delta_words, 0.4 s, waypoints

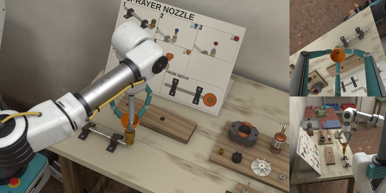R 3 981 836, 1 100 2, -6 -2 100, 46, tips 0 -29 198, 25 15 199, -25 15 198. Camera 1123, 3 73 69, 100 -5 0

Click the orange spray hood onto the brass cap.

R down 18 close 15t500526492i463478484m537478486
